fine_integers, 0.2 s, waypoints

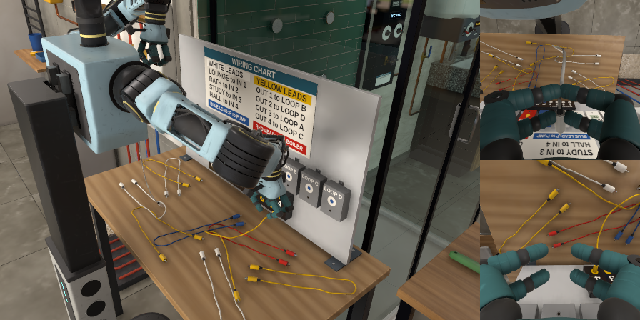R 355 -340 203, 4 0 -100, 0 100 0, 24, tips 19 -20 109, 19 20 109, -19 20 109, -19 -21 109. L 248 96 546, -17 0 -99, -1 100 0, 0, tips 19 5 108, 19 -5 107, -19 -11 107, -19 12 107. Base. Camera -283 -987 884, 55 68 -49, 78 -63 1
35522,-33965,20302,22,31019,65,2369,1858,-2018,10932,1857,1971,10872,-1857,1977,10908,-1857,-2067,10926,24843,9569,54553,161,-29749,-24,0,1857,522,10813,1857,-540,10749,-1857,-1100,10719,-1857,1155,10699,0,0,0

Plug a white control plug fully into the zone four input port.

35538,-33949,20305,21,31017,50,2392,1858,-2051,10910,1857,2027,10890,-1857,1971,10916,-1857,-2044,10915,24777,9550,57834,153,-30212,-39,0,1857,-686,9673,1857,1250,8973,-1857,670,9071,-1857,-570,9191,21,-2,3
